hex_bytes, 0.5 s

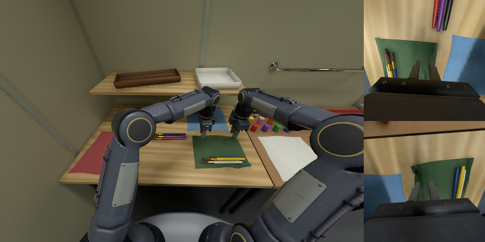R 273 480 430, 0 100 0, 1 0 -100, 22. L 109 479 429, 0 100 0, 0 0 100, 22. Base. Head 0 42. Camera 549, 0 67 74, 100 0 0

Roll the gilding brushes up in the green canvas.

8029107F8800800800CC58046FD7FF800800800CBB800800800800800
